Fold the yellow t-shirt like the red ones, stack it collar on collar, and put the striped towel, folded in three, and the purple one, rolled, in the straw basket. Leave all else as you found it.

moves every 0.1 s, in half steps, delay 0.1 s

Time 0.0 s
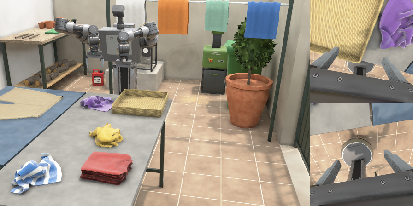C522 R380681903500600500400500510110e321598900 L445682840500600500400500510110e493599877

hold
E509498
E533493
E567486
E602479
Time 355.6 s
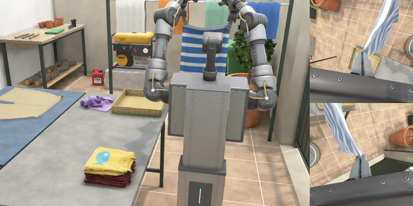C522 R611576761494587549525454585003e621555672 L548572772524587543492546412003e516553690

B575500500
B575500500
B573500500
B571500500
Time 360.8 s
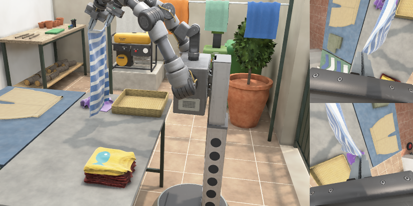C522 R425577763451587494415454525003e514555773 L413572700457587524588546491003e495553667

R503498504
hold
hold
hold
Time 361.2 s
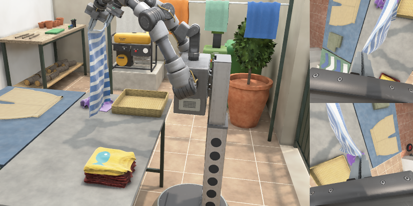C522 R425576763451587494415454525003e514555773 L413572700457587524588546492003e496553667

hold
B500500500
hold
hold
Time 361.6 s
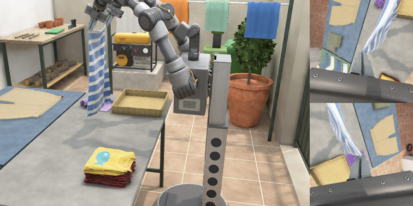C522 R425576763451587494415454525003e514555773 L413572699457587524588546492003e496553667

hold
hold
hold
hold
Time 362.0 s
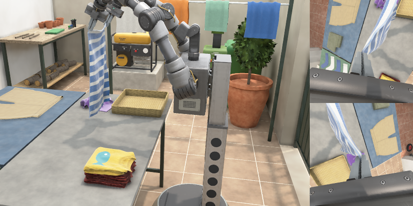C522 R425577763451587494415454525003e514555773 L413572699457587524588546492003e496553667

hold
hold
hold
hold
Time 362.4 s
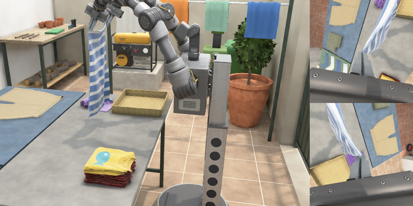C522 R425576763451587494415454525003e514555773 L413572699457587524588546492003e496553667

hold
hold
hold
hold
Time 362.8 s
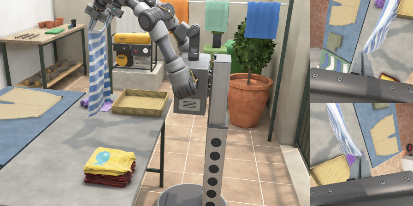C522 R425576763451587494415454525003e514555773 L413572699457587524588546492003e496553667

hold
hold
hold
hold
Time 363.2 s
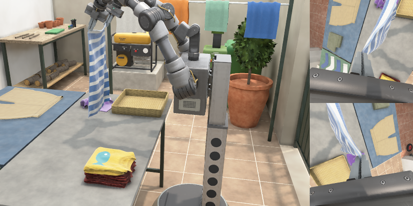C522 R425576763451587494415454525003e514555773 L413572699457587524588546492003e496553667

hold
hold
hold
hold
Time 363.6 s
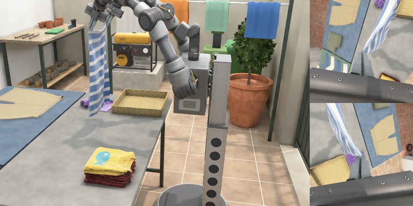C522 R425576763451587494415454525003e514555773 L413572699457587524588546492003e496553667

hold
hold
hold
R492502501500500502500 L492502501500500502500
R480506502501500504500 L480506502501500504500
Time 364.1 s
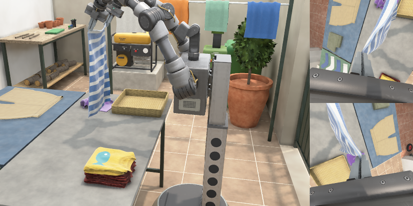C522 R425577763451587494415453525003e514555773 L413572699456587524588547492003e495553667

R460514502501500506500 L460514502501498506500
R442522503502500510500 L443522503502498510500
R429530501503502514500 L433530502502496512500
R429536501503502516500 L433536499503496514500
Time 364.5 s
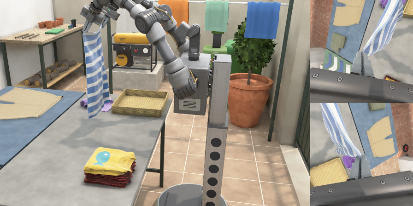C522 R414581763445584495418448525003e508559774 L403577700451584524585552494003e489556665

R438542497503502516500 L440542495503496516500
R450542495503502516500 L450542493503496516500
R462544491503502516500 L464544491503496516500
R473548487503500516500 L473548489503498516500
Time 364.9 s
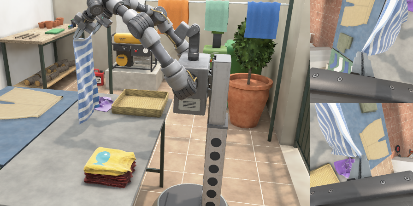C522 R403590762437578498425439525003e502563781 L391586699442578524579561497003e482560653

R484554483 L485552485502498510500
R492558479 L492558481
R496562478 L496562480500500498500
R499564484499498496500 L499566482499502496500e486520460
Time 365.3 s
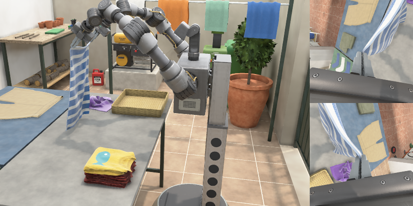C522 R400602758434575498427436524003e499566789 L389598695438575524577564498003e477565640

R510562490499498492500 L510562488499502492500
R523558494498498488500 L525558491498502488500
R540552495497498486500e501502526 L539552493497502486500
R551550492497498486500e506498531 L551550492497502486500
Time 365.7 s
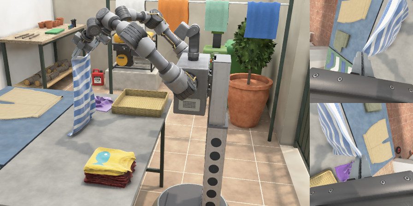C522 R404615756440580496422442524003e497569793 L393611693444579524581558496003e476568634

R557548491498498488500e506500533 L557548489498502488500
R557550491498498488500e504504532 L557550489498502488500
R553552492497496486500 L555552492499504486500
R549550491497496486500 L549550493499504486500
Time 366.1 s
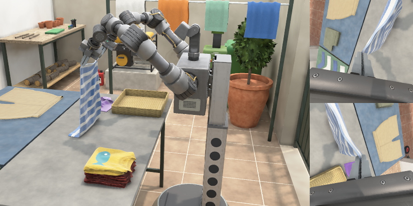C522 R416625754446584494417449524003e499569801 L405621691451584524586551494003e476570626

R549550493495498487500 L549550491499502486500
R549548491495498487500 L549548491499502486500
R551548492495498487500 L551548490499502486500
R551548492497496486500 L551548492498504488500e502510477
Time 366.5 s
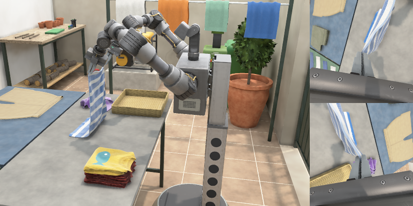C522 R426636753454588491413457524003e498572806 L415631689460588524590543493003e476573620

R551548492497496486500 L551546492498504488500
R551546490495498487500 L551546492500502488500
R551548492495498487500 L551548490499502486500
R551546492498498488500e497512517 L551548490499502486500
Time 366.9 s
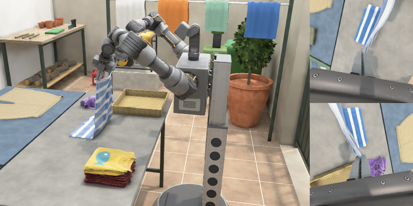C522 R437646751462592488409465523003e496576811 L425641687468592524593535491003e476576615

R551546490498498488500e496512513 L549546491500502488500
R551546490495498487500e493516516 L551546492500502488500
R553548490495496487500e489520516 L551546492499504486500
R551546492497496486500e488520512 L551546492499504486500
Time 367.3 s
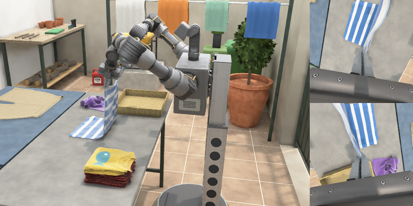C522 R447655749470594485406474522003e495579814 L436651686477594524596526489003e475580611

R549546493497496486500e488520510 L551546490499504486500
R549546491497498486500e487520509 L551546490499502486500
R553548490497498486500 L551546490499502486500
R551546492497498486500 L551546490500504488500
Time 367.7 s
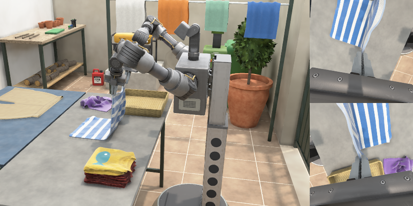C522 R458665747479596483404483521003e492583815 L446661684486596524598517487003e473584608

R551546492497496486500 L551546492500504488500
R551544492497496486500 L551546492497504486500e493516493
R553546490497496486500 L551546492497502486500e491516496
R551546492497498486500 L551546490499502486500e491520494
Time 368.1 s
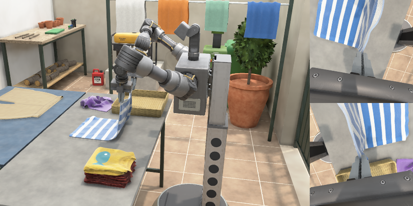C522 R468675745488597481402492519003e489589816 L457670682496597523598508485003e472588606

R551546492497498486500 L551546490499504486500
R551544490497498486500 L551544490500504488500
R547540491498496488500 L548540493500502488500
R542536494498496490500 L540534495500502490500
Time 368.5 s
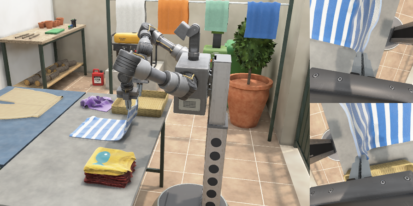C522 R479684743497598479401501517003e485595816 L468680680505597523598499483003e469593604

R530524496499498492500 L528524495499502492500
R518516497 L520516496
R507506497500500498500 L508506499500500498500
R504502499500500498500 L504502499
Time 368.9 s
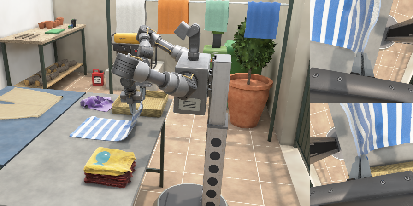C522 R483688743501598479401505516003e483598815 L472683679509597523598496482003e468596604

hold
hold
hold
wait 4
R494502501500500498500e502498500 L494502501500502498500
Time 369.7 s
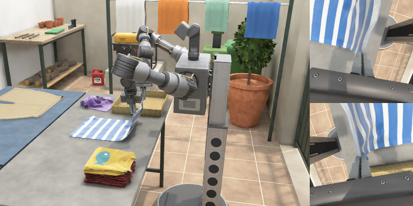C522 R483688743502598479401505516003e483598815 L472683679509597523598495482003e468596604

R488506502499500494500 L488506502499502494500
R479512506498498490500 L476510503498502490500
R471516510497496486500 L466514504497504486500
R461520511497496482500 L457520508497504482500
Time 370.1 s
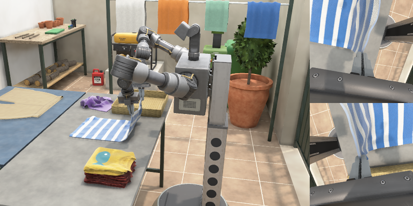C522 R479690744508597478402511515003e482601817 L467685680516596521597489480003e465598606

R458522512497496482500 L453524509497504482500e473516532
R455524511497496484500 L451526507497504484500e473514538
R457522508497498486500 L451526507495504487500
R458522506497498486500 L452526507496504489500
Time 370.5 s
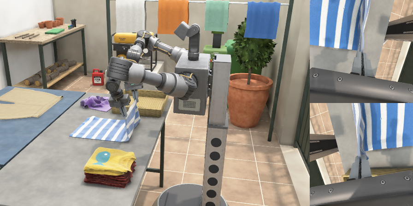C522 R470695746520595476404523512003e480607817 L457690681528594518595476477003e459602613

R461524507498498488500 L453528509496504489500
R461524507498498488500 L453528509494502489500
R463524507500498488500 L453530509494502489500
R463526507500496488500 L455532509494502489500
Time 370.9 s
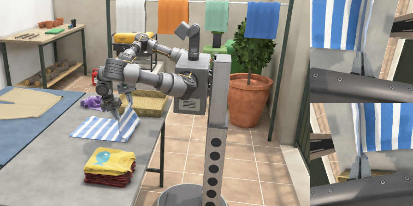C522 R462700747529592475406533510003e477612813 L447697683536592514592467477003e453606624

R462528505500496488500 L457532508496502489500
R462530505500498488500 L457536508496502489500
R463532507502498487500 L457536508494504489500e476536566
R465536507502498487500 L459540508494504489500
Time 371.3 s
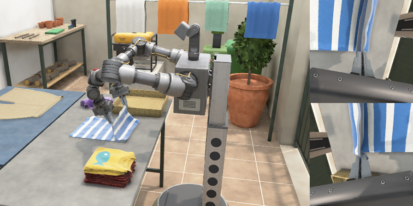C522 R454706749538589475409541508003e473617804 L438704685545589510588459476003e448612637

R467538506502498487500 L463542507494502489500
R471538506500498488500 L467542506496502489500
R474540505500498488500 L469544506496502491500
R476540504500498490500 L472546505497502493500
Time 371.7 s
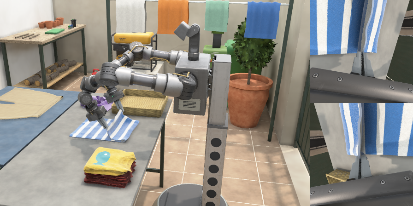C522 R448714750546585476413549507003e469624792 L431713686552585506584451476003e445621653

R480542504500498492500 L476548504497502493500
R484538501499498494500 L480544504499502494500
R486536503499498496500 L484540503499500496500
R492526501499500496500 L488530500500500498500e504554540
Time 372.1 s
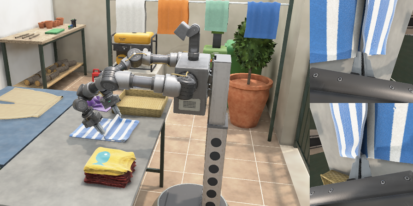C522 R444722750551583476416553505003e468632782 L426722687556583505581446476003e444631665

R496516501 L494520501500500498500e505554540
hold
hold
hold
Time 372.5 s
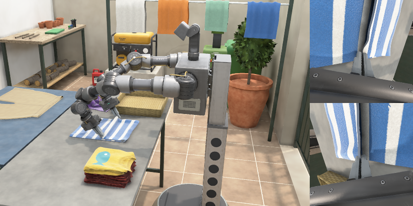C522 R443724751552582476416554505003e468635780 L426724687557582505580446476003e445638670

hold
R500500500
hold
R500500500500500500519 L500500500500500500519
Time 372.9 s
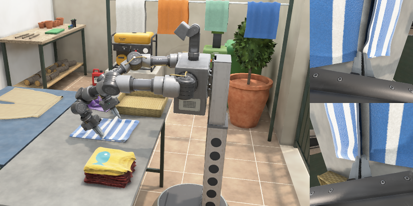C522 R443724750552582476416554505003e468635780 L426724687557582505580446476003e445637670

hold
L502500500
hold
hold
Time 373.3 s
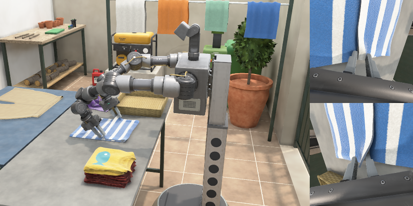C522 R443724750552582476416554505022e468635780 L426724687557582505580446476022e445637670

hold
R498498500 L498498500
R494492503500500502500 L494492499501500504500
R487482505501500506500 L487486498502500510500e494474471
R479472508502502512500 L482476499503498516500e493462451
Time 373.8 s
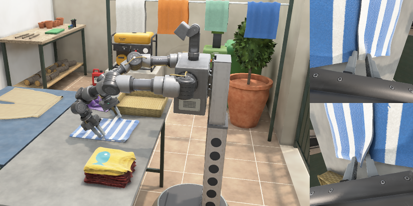C522 R442723751551583476416553506022e468633780 L425723687555583505581447476022e445635667

R469468508503502516500 L474472501504496520500e496460448
R457466510503502518500 L464468505503494524500
R449468508502504522505 L455470509503494526505
R444474505501506526500 L447474508505496528500
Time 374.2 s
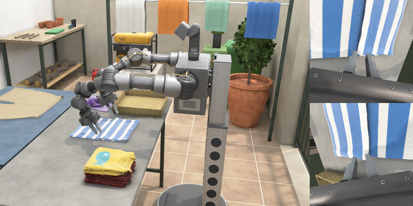C522 R435717753541588477410543508022e468627782 L419718688542590508589461477022e444627658

R442478503501506528506 L443476509505496528509
R439480501503506528500 L439478512505494526500
R437482500503504528504 L437482512505494526504
R435488498501504528500 L435488510505496526500
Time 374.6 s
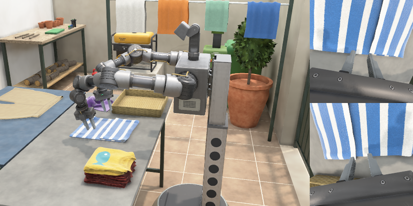C522 R422712753522595477404525512036e469624785 L406713690524596513596479479035e444624654

R435494498501506526500 L437492512504496524500
R437500500500506522500 L441498511504496520500
R437508502500504520500 L443506513503498516500
R439516501499504518500e498524480 L445516510502498512500
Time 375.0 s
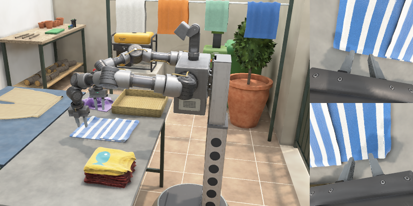C522 R409711753504597478402508516036e468626783 L393712692509598516598494482035e444626657

R443522503499504516500 L447520512502498510500
R447522502499504515500 L454520513502498510500
R458520502500502512500 L465518511500500508500
R474514501500502508500 L477514506
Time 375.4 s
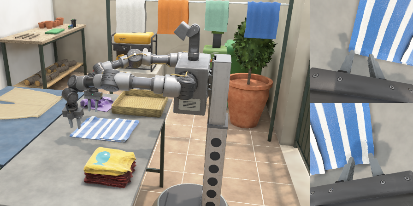C522 R398716753493597477402497518036e468634777 L383716695502598518598501483035e445633668

R485508499 L488506502501500504500
R494502501501500504500 L496502501
hold
hold
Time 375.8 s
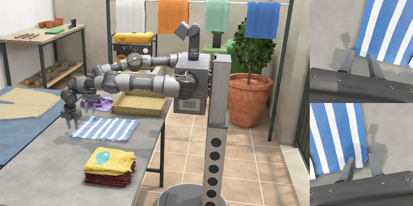C522 R395717754489597477402493518036e468635777 L381717695500598518598503483035e445635669

hold
R498504500498502500500 L498502502
R494508499 L499506504
R489514496496502501500 L497512507
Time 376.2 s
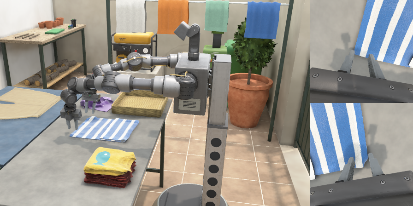C522 R395717753489597477402493519036e468637776 L381717695500598518598503483035e445636670

R487518494494500501500 L496518509500498502500
R487526496493500503500 L498526509
R489530498491502504500 L497530507500498502500
R494528499 L499530504
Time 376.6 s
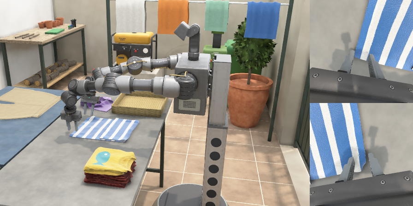C522 R392722753487595473402493520036e468644774 L380722697499598518599504484035e446641672

R498522498 L500524502
R500516498 L500518500
R500510500 L500510498
L500504500
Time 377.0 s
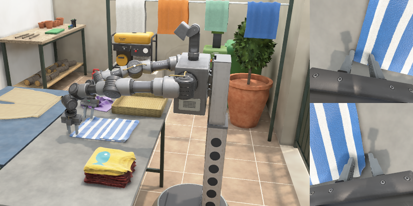C522 R391726752487595471402493521036e469648773 L380726697498598518599505484035e446644673

hold
hold
hold
hold
R500502498 L500502500
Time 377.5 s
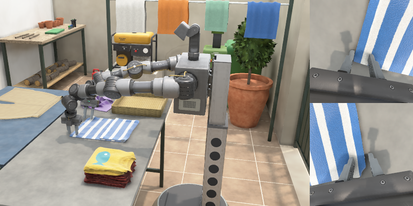C522 R391727752487595471402493521036e469648774 L380727697498598518599505484035e446644673

R500504498 L500506502
R500506498 L500508502
R498506498 L500506502
R500506498 L500506502
